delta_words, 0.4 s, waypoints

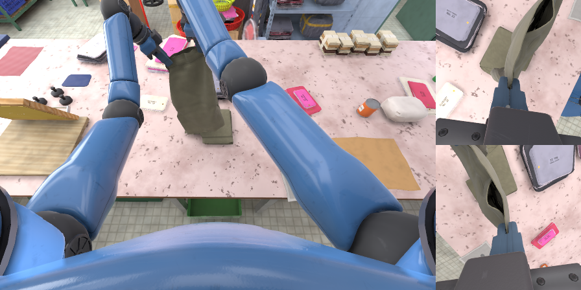R -60 397 645, 10 96 26, 19 -28 94, 3. L -199 452 645, 45 87 20, 30 6 -95, 5. Base. Head 0 60. Camera 990, 0 87 50, 100 0 0

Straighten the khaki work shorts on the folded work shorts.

R left 35 down 15 near 20 tipaway 4 ccw 1 tipleft 3 close 3 L left 38 down 6 near 18 tipaway 4 ccw 1 tipleft 3 close 5 B500500500 E499500
